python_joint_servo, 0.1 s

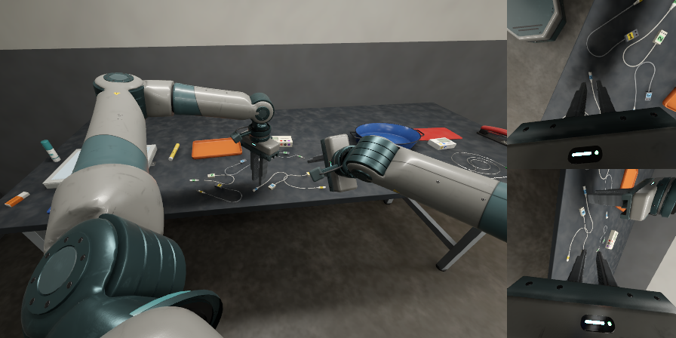R joints 88 -5 -89 92 -127 53 -45, 590 345 996, 39 67 -64, 26 58 77, 24. L joints 117 75 -124 109 94 -80 36, 506 499 897, 0 0 -100, -6 100 0, 24. Torso joints 651. Camera 112 69 1390, 52 60 -61, 76 -65 0
right.servo_j([1.544, -0.093, -1.549, 1.598, -2.221, 0.927, -0.781])
right.gripper.move(0.024)
left.servo_j([2.040, 1.302, -2.165, 1.906, 1.634, -1.398, 0.623])
left.gripper.move(0.024)
torso.move(0.651)

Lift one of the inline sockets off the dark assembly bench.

right.servo_j([1.429, -0.193, -1.542, 1.508, -2.460, 0.859, -0.647])
left.servo_j([2.040, 1.303, -2.165, 1.908, 1.633, -1.397, 0.625])
